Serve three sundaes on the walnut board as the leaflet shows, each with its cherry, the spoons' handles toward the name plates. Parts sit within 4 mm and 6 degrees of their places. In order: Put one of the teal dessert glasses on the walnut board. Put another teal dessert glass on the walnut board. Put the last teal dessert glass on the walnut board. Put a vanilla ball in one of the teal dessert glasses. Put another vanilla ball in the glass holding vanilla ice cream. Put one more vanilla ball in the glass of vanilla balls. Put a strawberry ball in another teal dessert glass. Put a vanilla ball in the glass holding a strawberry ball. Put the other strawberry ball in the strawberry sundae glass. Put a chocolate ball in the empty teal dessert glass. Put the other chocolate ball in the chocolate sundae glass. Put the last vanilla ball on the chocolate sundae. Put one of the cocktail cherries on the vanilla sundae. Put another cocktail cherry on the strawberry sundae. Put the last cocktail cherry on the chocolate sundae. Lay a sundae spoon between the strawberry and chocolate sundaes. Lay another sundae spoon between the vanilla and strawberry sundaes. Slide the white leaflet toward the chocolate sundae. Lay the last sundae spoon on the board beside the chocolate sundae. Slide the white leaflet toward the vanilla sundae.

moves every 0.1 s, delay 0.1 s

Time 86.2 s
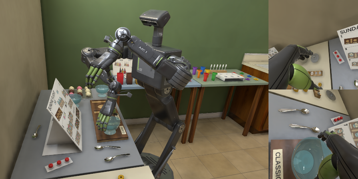C522 R478663510506599511465513407096t515466608i521627609m504628610r487629607l470622587e431580576 L467580460499600500576501565096t515512623i521394624m504394625r487393622l472396602e552565456

hold
R501491501
R500482503
R495473510500501500500
R489470520500503500500
R480479535500505500500e484483537
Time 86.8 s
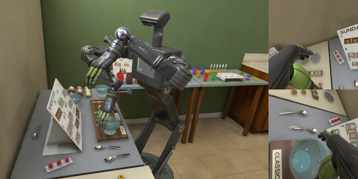C522 R477658511506599511465513407096t515466608i521627609m504628610r487629607l470622587e430576579 L467580460499600500576501565096t515512623i521394624m504394625r487393622l472396602e552565456

R472492548500506500500e483491549
R469499553500507500500e484495557
R468500554500508501500e488498561
R469500553500508501500e493497564
R468499552500507500500e500497568
